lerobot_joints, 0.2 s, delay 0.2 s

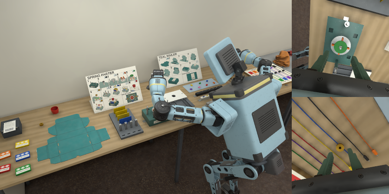R joints 127 65 -96 64 -88 90 -139, 548 -579 863, -1 0 -100, 68 74 0, 40. L joints 133 57 -84 96 98 -105 -62, 521 347 977, -1 1 -100, 98 -22 -1, 61. Torso joints 329. Base. Camera -563 1241 2002, 66 -48 -58, -59 -80 -1
{"right_j1.pos": 126.9, "right_j2.pos": 65.2, "right_j3.pos": -95.7, "right_j4.pos": 64.0, "right_j5.pos": -87.5, "right_j6.pos": 90.0, "right_j7.pos": -138.7, "right_grip.pos": 36, "left_j1.pos": 133.3, "left_j2.pos": 57.2, "left_j3.pos": -83.8, "left_j4.pos": 96.5, "left_j5.pos": 97.9, "left_j6.pos": -105.1, "left_j7.pos": -61.9, "left_grip.pos": 56, "t1.pos": 329.4, "forward.pos": 0.0, "left.pos": 0.0, "turn_left.pos": 0.0}

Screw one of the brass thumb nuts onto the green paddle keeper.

{"right_j1.pos": 124.3, "right_j2.pos": 65.3, "right_j3.pos": -95.8, "right_j4.pos": 64.0, "right_j5.pos": -87.4, "right_j6.pos": 87.2, "right_j7.pos": -138.8, "right_grip.pos": 36, "left_j1.pos": 133.2, "left_j2.pos": 57.2, "left_j3.pos": -83.8, "left_j4.pos": 96.5, "left_j5.pos": 97.9, "left_j6.pos": -105.1, "left_j7.pos": -61.9, "left_grip.pos": 56, "t1.pos": 329.5, "forward.pos": 0.0, "left.pos": 0.0, "turn_left.pos": 0.0}
